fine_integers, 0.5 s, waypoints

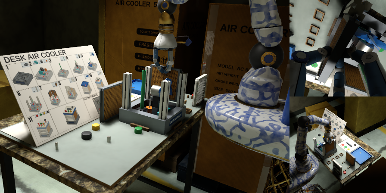R 420 66 209, -3 -4 -100, 6 100 -5, 10, tips 0 -20 147, 11 5 144, -3 6 145. Base. Camera -36 998 437, 48 -82 -32, -85 -52 6
42008,6609,20930,-904,-31146,696,962,0,-2027,14680,1065,520,14381,-266,572,14525,0,0,0

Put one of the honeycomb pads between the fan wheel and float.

41986,6611,19447,-908,-31182,685,0,0,-2126,14678,966,517,14381,-158,568,14514,3,-1,0
